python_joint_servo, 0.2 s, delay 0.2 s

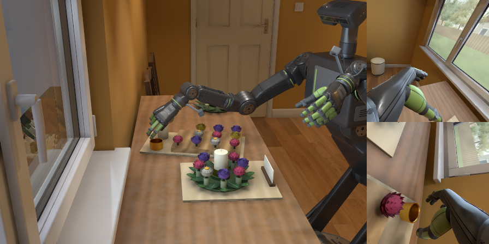R joints 54 13 -15 61 18 -62 -47, 729 -267 929, 38 -44 -81, 75 66 0, 72, tips 15 4 125, 24 90 126, 6 90 125, -10 40 66, -21 39 59. L joints 41 65 -2 142 42 -102 118, 441 331 1188, 78 -34 -53, -43 -90 -6, 96, tips 15 12 123, 21 -106 124, 4 -106 125, -13 -107 122, -28 -104 102. Torso joints 411. Base. Camera 1128 1278 1585, -30 -88 -36, -95 32 -1
right.servo_j([0.949, 0.223, -0.254, 1.058, 0.316, -1.091, -0.814])
right.gripper.move(0.072)
right.move_thumb(0.015, 0.004, 0.125)
right.move_index(0.024, 0.090, 0.126)
right.move_middle(0.006, 0.090, 0.125)
right.move_ring(-0.010, 0.040, 0.066)
right.move_little(-0.021, 0.039, 0.059)
left.servo_j([0.716, 1.139, -0.039, 2.476, 0.741, -1.784, 2.063])
left.gripper.move(0.096)
left.move_thumb(0.015, 0.012, 0.123)
left.move_index(0.021, -0.106, 0.124)
left.move_middle(0.004, -0.106, 0.125)
left.move_ring(-0.013, -0.107, 0.122)
left.move_little(-0.028, -0.104, 0.102)
torso.move(0.411)
base.move(0.000, 0.000, 0.000)

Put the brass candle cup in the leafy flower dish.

right.servo_j([0.892, 0.218, -0.259, 1.006, 0.314, -0.984, -0.826])
right.move_thumb(0.015, 0.003, 0.125)
right.move_middle(0.006, 0.091, 0.125)
right.move_ring(-0.010, 0.040, 0.067)
right.move_little(-0.021, 0.039, 0.060)
